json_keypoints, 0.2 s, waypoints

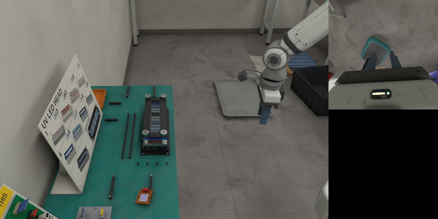R 420 72 996, -1 0 -100, 60 -80 -1, 38. Base. Camera 135 826 1600, 55 -56 -61, -72 -70 -1
{"arm": {"points": [420.9, 71.2, 1116.4, 402.7, 94.7, 996.6, 437.5, 48.6, 996.2]}, "base": [0.0, 0.0, 0.000]}

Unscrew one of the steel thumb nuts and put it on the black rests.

{"arm": {"points": [419.5, 72.7, 1116.4, 401.1, 96.0, 996.6, 436.3, 50.2, 996.2]}, "base": [24.8, -1.1, -0.029]}
